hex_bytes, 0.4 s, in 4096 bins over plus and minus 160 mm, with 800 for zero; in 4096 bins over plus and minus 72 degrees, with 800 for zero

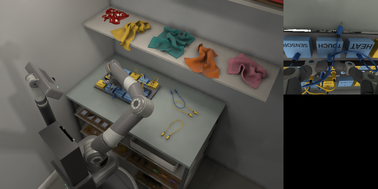R -150 1309 1251, 9 95 29, -86 -7 51, 11, tips 0 -18 158, 30 125 156, 0 16 160, -30 125 157. Base. Camera 1381, 0 74 67, 100 0 0

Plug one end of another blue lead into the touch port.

8037F8806800800800FFF8008217F48008008008007BB7EF800800800800800800
